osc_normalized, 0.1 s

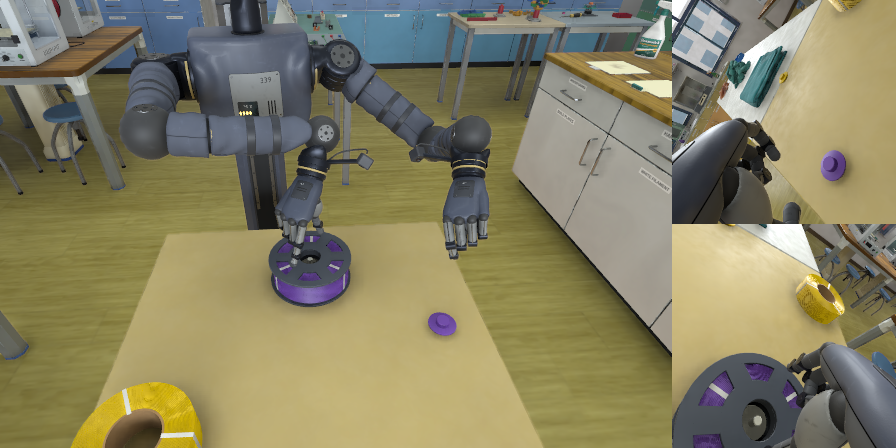R 507 43 101, 1 0 -100, 77 -64 1, 67, tips 18 -9 123, 15 104 124, 6 43 74, -10 40 66, -21 39 59. L 639 308 136, 30 10 -95, -75 63 -17, 31, tips 16 -16 108, 16 -79 110, 7 -44 74, -10 -40 66, -22 -39 59. Base. Camera 1108 -57 621, -76 21 -61, 26 97 1

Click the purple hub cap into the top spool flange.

[0.036, -0.122, 0.052, -0.001, -0.062, 0.024, -0.47, 0.000, -0.006, -0.001, 0.000, 0.000, 0.000, 0.000, 0.000, 0.000, 0.000, 0.000, 0.000, 0.000, 0.000, 0.000, 0.034, -0.025, -0.036, 0.045, 0.013, -0.054, 0.50, 0.000, 0.000, 0.000, 0.000, 0.000, 0.000, 0.000, 0.000, 0.000, 0.000, 0.000, 0.000, 0.000, 0.000, 0.000, 0.000, 0.000, 0.000]
